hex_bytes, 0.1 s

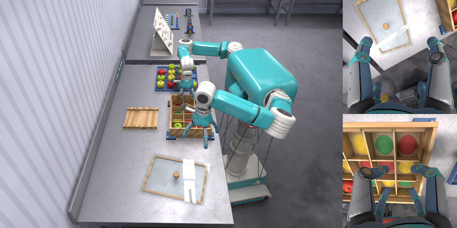R 90 948 1222, 3 100 -4, 72 1 70, 60, tips 0 -37 123, 37 0 123, 0 37 123, -37 0 123. L 121 772 734, 0 100 0, -20 0 98, 126, tips 0 73 123, 73 0 123, 0 -73 123, -73 0 123. Base. Camera 1067, 0 67 74, 100 0 0

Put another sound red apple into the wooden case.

91E86F7F680481080083D800800800800800800800800800800800800800800800800800800000800800800800800800800800800800800800800800800
